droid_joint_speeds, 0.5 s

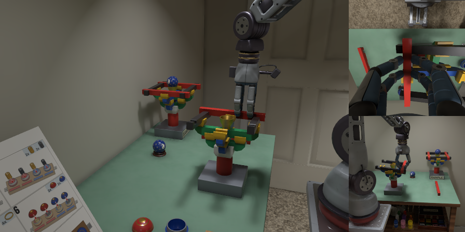R joints 32 -2 131 1 51 -124, 597 -179 996, 1 0 -100, -2 100 0, 12, tips 18 -13 146, 18 15 146, -18 14 146, -18 -14 146. Torso joints 345. Base. Camera 494 672 1263, 35 -88 -32, -93 -36 -2

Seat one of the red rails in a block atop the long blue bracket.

[0.00, 0.00, 0.00, 0.00, 0.00, 0.00, 0.88, 0.000, -0.038, 0.016, 0.000, 0.047, 0.021, 0.000, 0.048, 0.021, 0.000, -0.044, 0.018, 0.000, 0.000, 0.000, 0.000]
